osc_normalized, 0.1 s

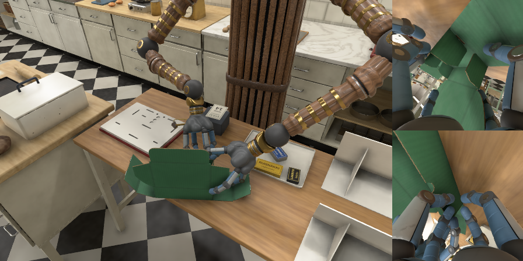R 620 -49 56, 49 33 -81, -73 67 -17, 26, tips 0 -23 178, 23 0 179, 0 23 179, -22 -1 179. L 702 36 79, 31 -68 -66, -21 63 -75, 148, tips 0 82 178, 86 0 179, 0 -85 179, -85 0 179. Base. Camera 1333 276 863, -69 -33 -65, -41 91 -3

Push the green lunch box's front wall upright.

[-0.020, -0.030, 0.006, -0.001, 0.000, 0.069, 0.60, 0.000, -0.037, 0.000, 0.038, 0.000, 0.000, 0.000, 0.038, 0.000, -0.044, 0.002, 0.000, 0.000, -0.002, 0.002, 0.000, 0.000, 0.000, -0.94, 0.000, 0.000, 0.000, 0.000, 0.000, 0.000, 0.000, 0.000, 0.000, -0.008, 0.001, -0.001, 0.000, 0.000, 0.000]
